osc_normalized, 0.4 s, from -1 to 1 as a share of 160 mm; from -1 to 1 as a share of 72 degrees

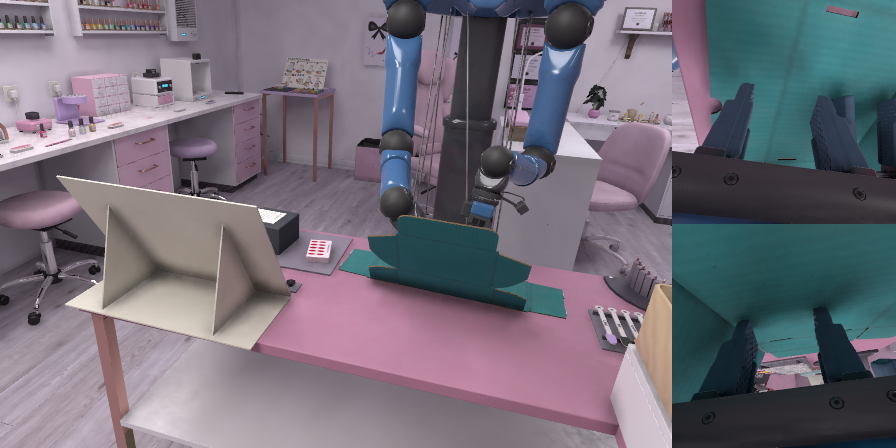R 540 19 21, 4 68 -73, -100 6 0, 49. L 436 45 54, 18 -14 -97, 98 -5 19, 50. Base. Camera 1532 1 546, -89 -24 -39, -28 96 4

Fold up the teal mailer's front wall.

[0.000, 0.000, 0.000, 0.000, 0.000, 0.000, -0.06, -0.240, 0.008, -0.180, 0.093, 0.064, -0.010, -0.05, 0.000, 0.000, 0.000]
